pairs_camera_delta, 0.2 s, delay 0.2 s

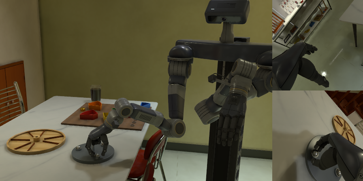R -169 277 1291, -1 97 25, -100 -1 0, 29, tips 15 25 124, 24 69 125, 6 68 125, -10 41 61, -22 40 55. L 302 150 985, -1 97 25, 52 -21 83, 96, tips 15 12 123, 21 -106 124, 4 -106 125, -12 -107 122, -28 -104 102. Base. Camera 627, 1 -97 -25

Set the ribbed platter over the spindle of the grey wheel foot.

R: position x=-2 y=-16 z=-2 grip=+1 thumb thumb_x=+0 thumb_y=+0 thumb_z=+0 index index_x=+0 index_y=+1 index_z=+0 middle middle_x=+0 middle_y=+1 middle_z=+1 ring ring_x=+0 ring_y=+0 ring_z=+3 little little_x=+0 little_y=+0 little_z=+2 | L: position x=+0 y=+0 z=+0 | base forward=+0 left=+0 turn_left=+0.0
